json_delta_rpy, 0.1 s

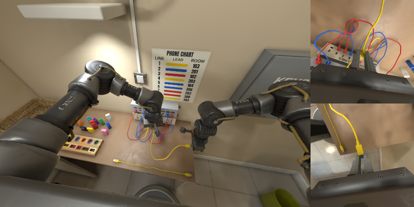R 400 -178 963, 0 0 -100, 100 -4 0, 10. L 494 70 967, 22 4 -98, -20 98 0, 14. Base. Camera 131 10 1572, 69 9 -72, 12 -99 0

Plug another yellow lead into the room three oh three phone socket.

{"right": {"position": {"x": 2.5, "y": -2.0, "z": 3.7}, "rotation": {"roll": 0.0, "pitch": 0.0, "yaw": -0.2}, "grip": 0.00}, "left": {"position": {"x": 14.0, "y": -13.3, "z": 0.5}, "rotation": {"roll": 0.1, "pitch": -0.2, "yaw": -3.8}, "grip": 0.00}}
